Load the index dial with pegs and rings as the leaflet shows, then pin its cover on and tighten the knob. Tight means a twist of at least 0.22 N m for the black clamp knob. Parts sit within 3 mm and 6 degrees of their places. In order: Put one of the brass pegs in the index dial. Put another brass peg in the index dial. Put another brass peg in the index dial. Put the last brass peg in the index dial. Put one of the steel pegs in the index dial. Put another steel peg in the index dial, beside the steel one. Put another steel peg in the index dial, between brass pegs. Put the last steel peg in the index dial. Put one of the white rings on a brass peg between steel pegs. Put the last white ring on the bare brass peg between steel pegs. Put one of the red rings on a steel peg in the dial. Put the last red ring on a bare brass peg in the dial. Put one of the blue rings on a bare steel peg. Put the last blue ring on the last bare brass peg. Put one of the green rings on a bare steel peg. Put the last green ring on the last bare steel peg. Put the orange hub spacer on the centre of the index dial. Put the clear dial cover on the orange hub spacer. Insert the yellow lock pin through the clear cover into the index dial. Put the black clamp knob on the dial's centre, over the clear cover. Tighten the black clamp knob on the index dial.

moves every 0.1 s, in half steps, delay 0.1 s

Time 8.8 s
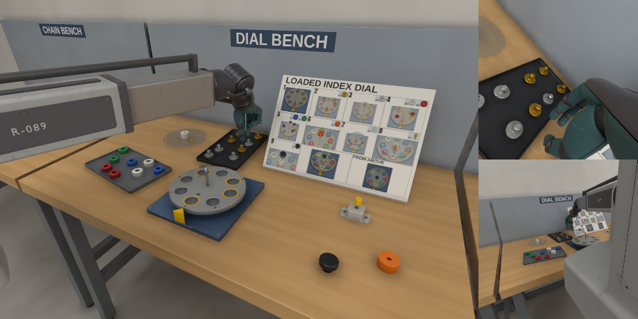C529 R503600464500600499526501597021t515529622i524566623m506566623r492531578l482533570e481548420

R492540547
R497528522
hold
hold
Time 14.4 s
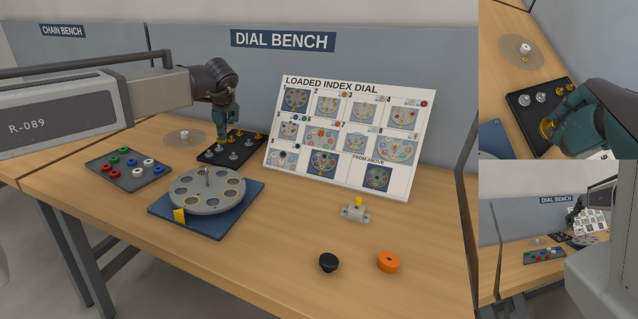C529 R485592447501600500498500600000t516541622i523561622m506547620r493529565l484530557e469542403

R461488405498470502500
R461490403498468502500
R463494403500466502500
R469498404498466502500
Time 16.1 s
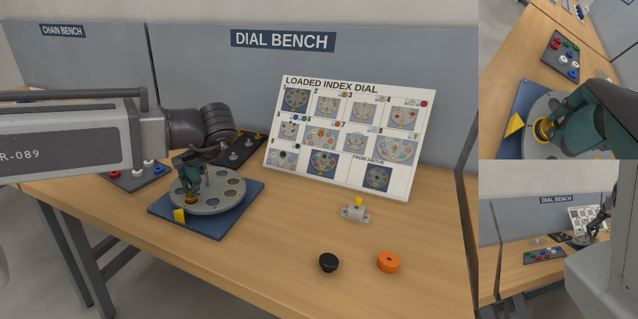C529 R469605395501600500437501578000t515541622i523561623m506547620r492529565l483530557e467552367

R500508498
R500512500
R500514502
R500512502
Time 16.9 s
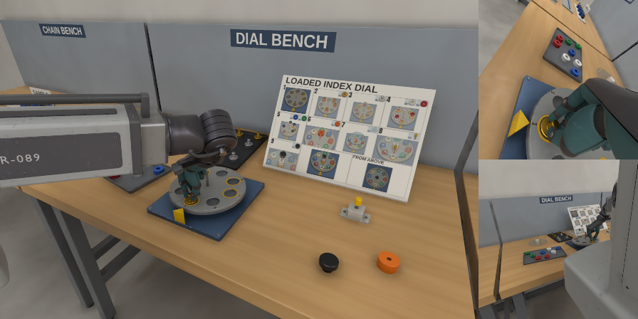C529 R469608395501600500437501578000t515541622i523561623m506547620r492529565l483530557e467554366

Rt500508497i499491498m500499499
R500498502t500503499i500497499r500500499l500500501
Rt500499500i500501500m500501500r500499500l499500500
R502500500r499500500l501500500
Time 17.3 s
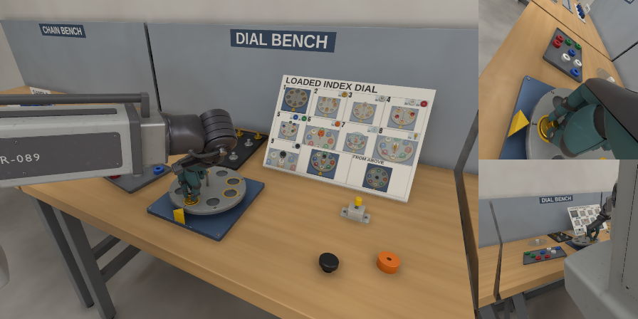C529 R469608395501600499437501578000t515540622i524561623m506547620r492529565l483530557e467554366

Ri499501500m500502500r500501500l501500500
Rt500499500i499501500r500501500
Rt499497500i500503500m500504501
Rt499492500i500510501m500512502r500500503l500500504
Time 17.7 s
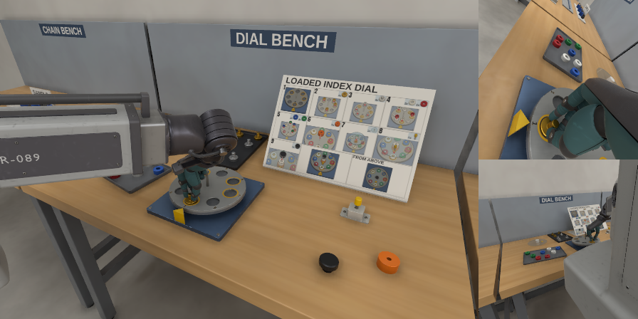C529 R469608395501600500437501578001t516539622i523563623m505548620r492529565l483530556e467554366

Rt499492500i500508499m500516502r499501505l500500508
Ri500503499m501517501r499501506l500500507
R500500502i500498499m501513501l499502509
Ri500496500m501502501r500501503
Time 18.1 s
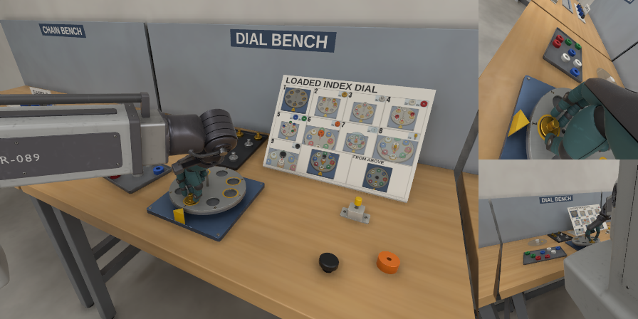C529 R469608395501600500437501578022t515531622i523571623m506566622r491530572l483530563e467554366

R500500502m500497501r500501503
Ri500497500m500495500r500501503l500501504
Ri500497500r500501503l500501502
Rr500500502l501501502
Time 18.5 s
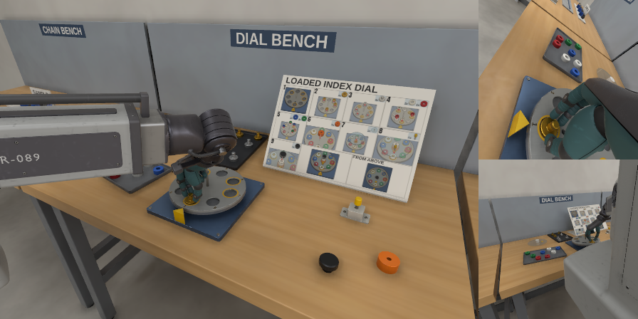C529 R469608395501600500437501578020t515531622i523567623m506565623r491531576l481532569e466554366

R500486502
R500460502
R503442508t500498500i500501500m500501500l500500501
R506438519500502502500
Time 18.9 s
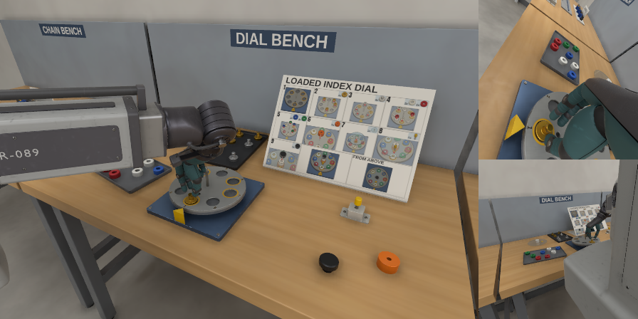C529 R469603395501600500437501578019t515531622i523565623m506565623r492531578l482533570e466551366

R509446543500508502500
R517460573500514500500
R523476593502516500500
R524490602502518500500
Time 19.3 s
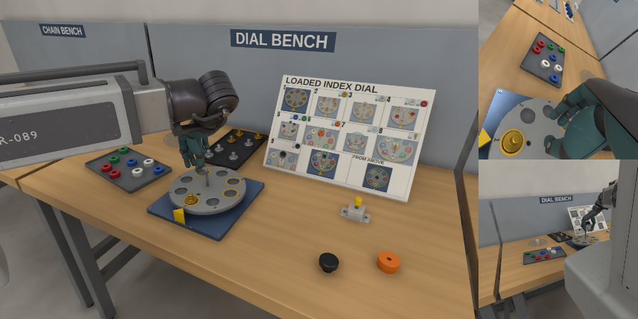C529 R471591406501600499443501582022t514529622i523566623m506566623r492531578l482532570e468542373

R524500604500520500500
R524504604500520500500
R524508604502520500500
R524512602504520500500
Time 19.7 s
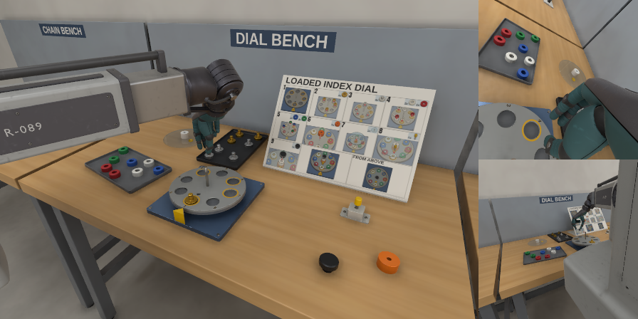C529 R476591429500600498455502589022t514529622i523566623m506566623r492531578l482532570e471541390

R524514602502518500500
R522516601502518498500
R522518601502520498500
R524520600502520498500
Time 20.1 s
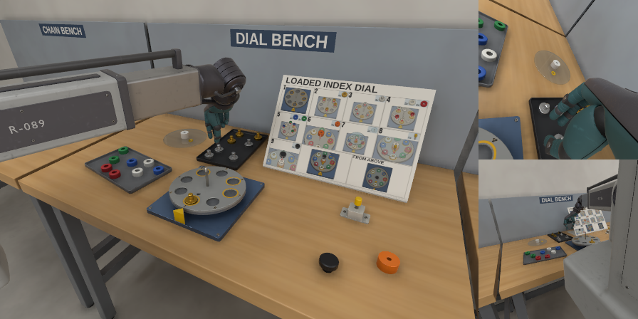C529 R481593448500600499466501594022t514529622i523566623m506566623r492531578l482532570e475543408

R524522600502520498500
R522524599502518500500
R522526599502518500500
R524528600502518498500
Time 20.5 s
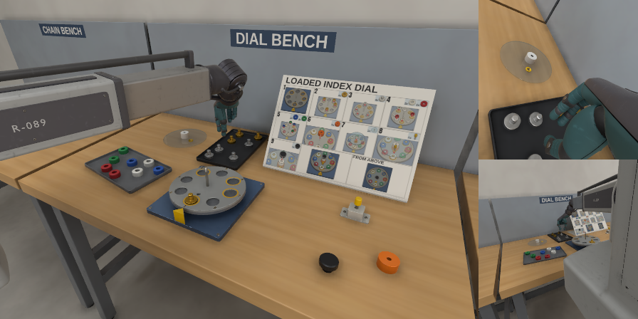C529 R486598472499600499481501598022t514529622i523566623m506566623r492531578l482532570e477547426

R523530597502518498500
R521530591500518498500
R518532571500514498500
R511532542502508500500
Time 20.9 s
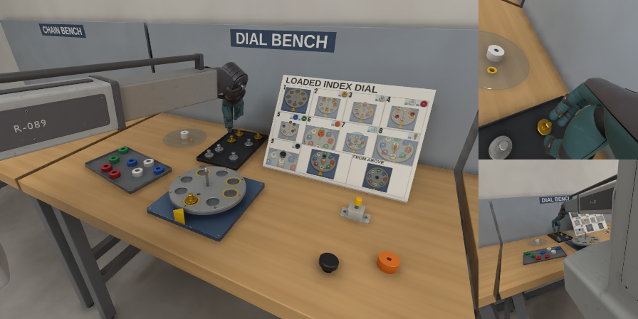C529 R490604490500600499493501600022t514529622i523566623m506566623r492531578l482532570e480552445

R506524519502504500500
R501512506
R500504500
hold
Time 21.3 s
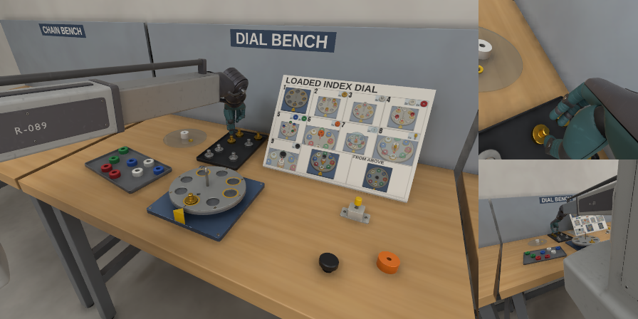C529 R492608496500600499497501600022t514529622i523566623m506566623r492531578l482532570e480556450

hold
hold
hold
R502500498
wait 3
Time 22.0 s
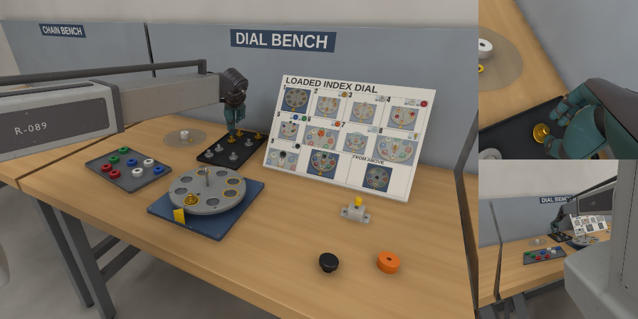C529 R492609496500600499496501600022t514529622i523566623m506566623r492531578l482532570e480557450

R500508500
R500518500
R502526500
R502528500
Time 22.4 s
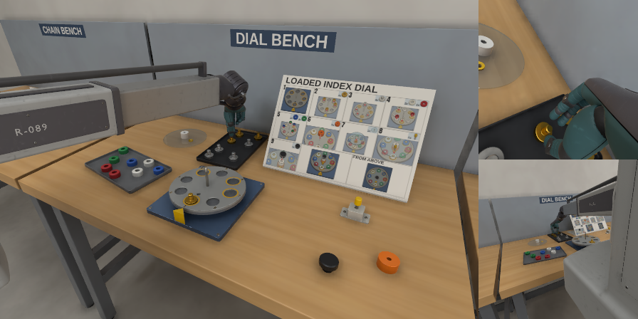C529 R492611496500600499496501600022t514529622i523566623m506566623r492531578l482532570e480558450

R500526500
R500520500
R500510500
hold
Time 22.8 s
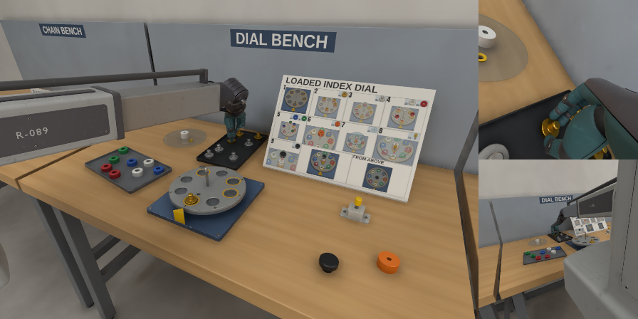C529 R492616496500600499496501600022t514529622i523566623m506566623r492531578l482532570e480563450

Rt501502500i500499500m500499500
Rt501505500i500496500m500495500
hold
Rt500505500i500495499m500495500
Rt500504500i500495499m500495500
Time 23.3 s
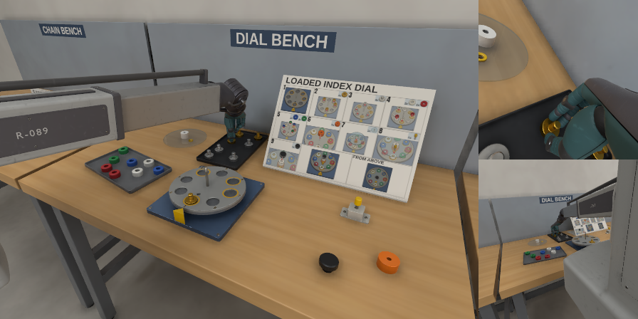C529 R492616496500600499496501600015t515532622i523563623m506562623r492531578l482532570e480563450

Rt500504500m500495500
Rt500504500i500499500m500495500
Rt500502500m500499500
Rt500499500i500499500m500501500
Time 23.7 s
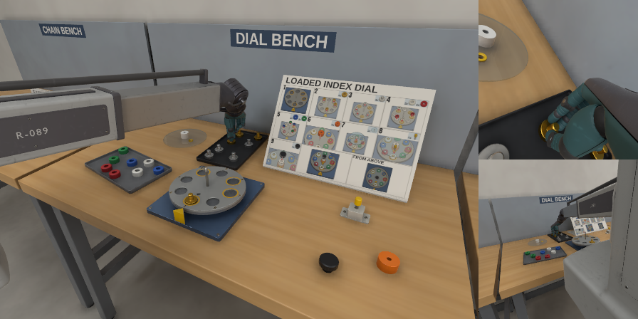C529 R492616496500600499496501600007t515536622i524559622m507557623r492531578l482532570e480563450

Ri500496499
hold
Rt500505499i500499500m500497499
Rt501511497i499499500m499494498r500499497l501499498
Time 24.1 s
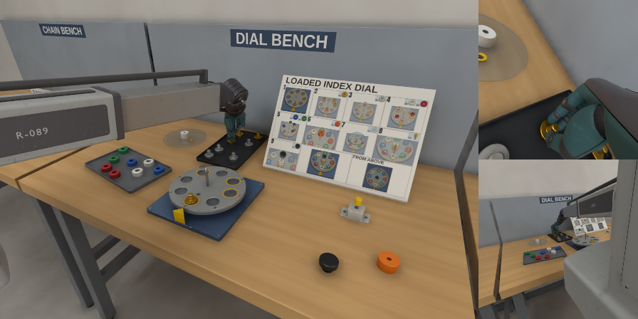C529 R492616496500600499496501600008t515535622i524557622m507558623r492531578l482532570e480563450

Rt501509497m499496498r500499496l502499496
Rt501508497i499496499m500496498r500499496
R502494500t500509496i499494498m500496498r500499496l502499496
R502484500r500499496l502499496
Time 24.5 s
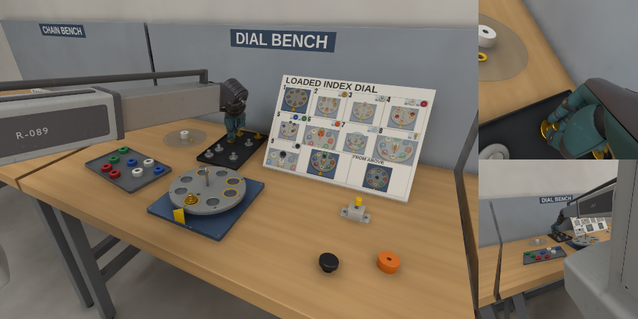C529 R492616496500600499496501600004t515538622i523558622m506556622r492530576l482531568e480563450

R500474500r500499496l501499496
R500468500r500499496l501499496
R500466500t501510496m500496498r500499496l501500497
R502470500t501511496i499493498m500495498r500499496l501500497
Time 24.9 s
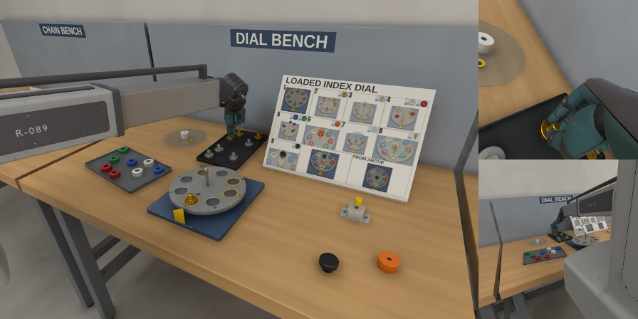C529 R492612496500600499496501600004t515538621i524558622m506556622r492529572l484530562e480559450

R502482500t501513495m500494497r500499496
Ri498492498r500499496l500501498
Rm500495498
Ri498491497r500500497l500501499
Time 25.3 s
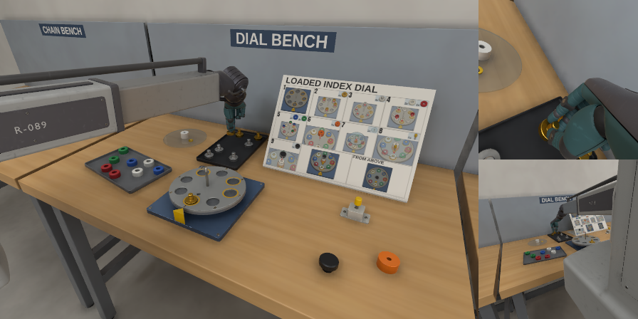C529 R492607496500600500496500600002t515539621i524558622m506555622r492528568l484530559e480555450

R500498496i498491497
R496490483
R492482469
R485480442
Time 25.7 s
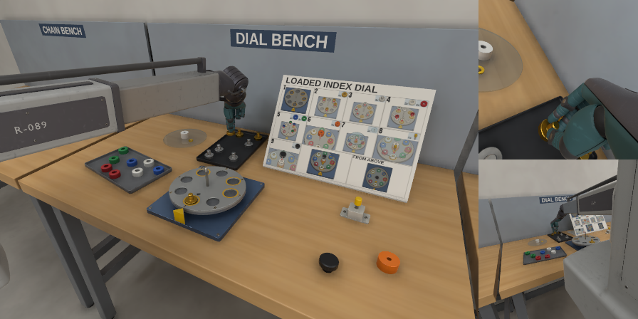C529 R491607495500600499496501600002t515539621i524558622m506554622r492528565l483531557e480555448

R478482419
R473486406
R473490404
R473490404
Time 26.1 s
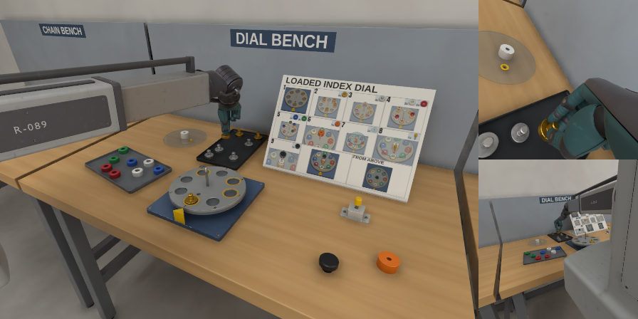C529 R487603479500600500497500600002t515539621i524558622m506554622r492528565l483531557e474552433

R473492404
R473494404
R473494404
R474494402
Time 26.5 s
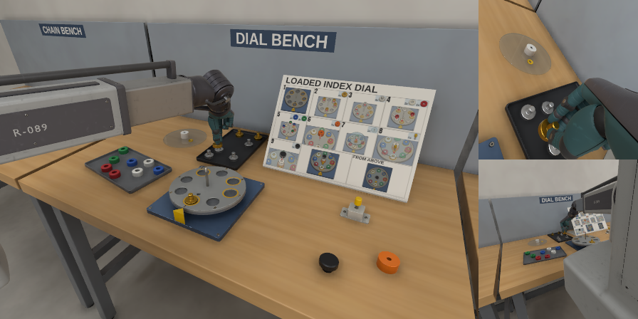C529 R481601458500600500497500600002t515539621i524558622m506554622r492528565l483531557e467550413

R473498404
R475502408
R478506417
R485514442
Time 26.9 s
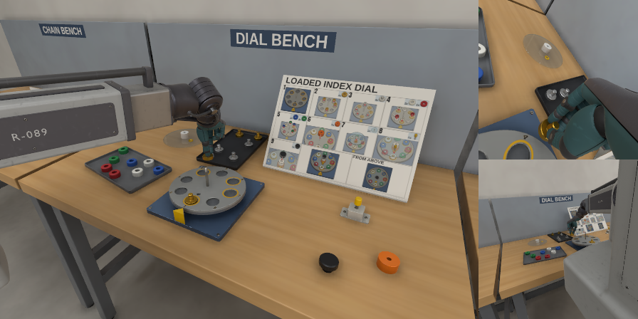C529 R475601437500600500497500600002t515539621i524558622m506554622r492528565l483531557e460549394

R492520469i498490497m500497499r500501498
R499516490
hold
hold
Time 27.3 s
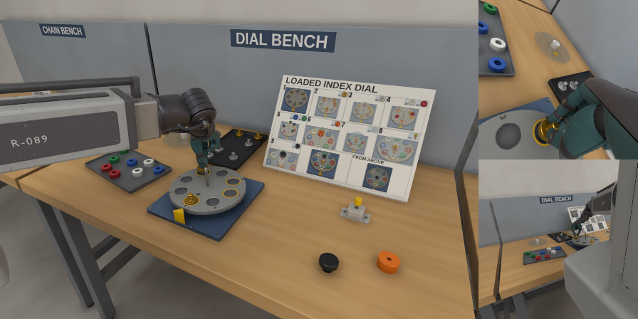C529 R472604428500600500496500600002t515539621i524558622m506554622r492528565l483531557e457552386

hold
R500502500
R500506500
R500510500
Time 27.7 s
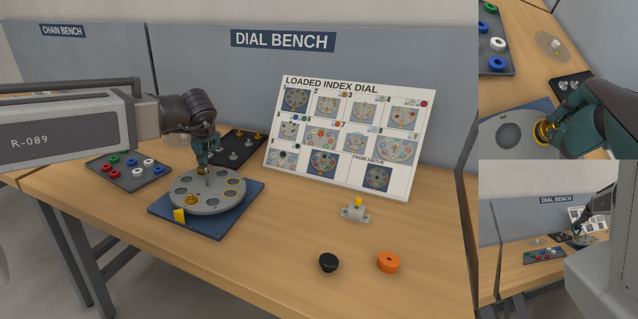C529 R472605428500600500496500600002t515539621i524558622m506554622r492529564l483531557e457552386

R500514500
R500514500
R500512500
R500508500
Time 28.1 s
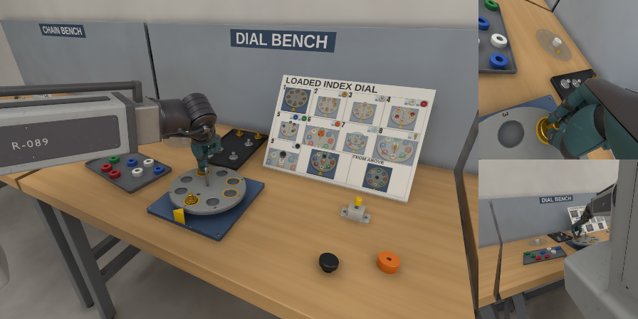C529 R473607428500600500497500600002t515539621i524558622m506555622r492529564l483531557e457554386

hold
hold
Rt501508497i498492497
Rt500503499i499497499m500499499
R500506500500500500500t500499500i500501500m500501500r500500501
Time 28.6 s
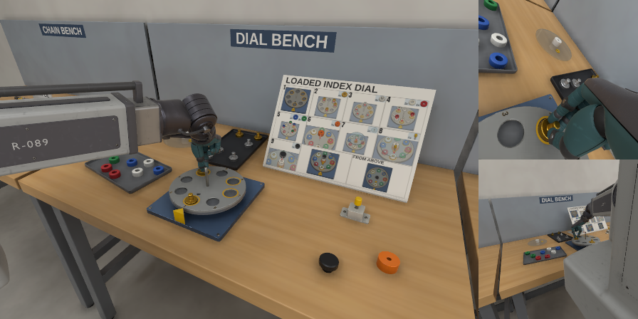C529 R473607428500600500497500600002t515540621i524559622m506555622r492529564l483531557e458554386

Rr500500501
Rt500499500m500501500r500500499
Rt500499500i500501500m500501500r500500499
Rt500497500i500502500m500503500
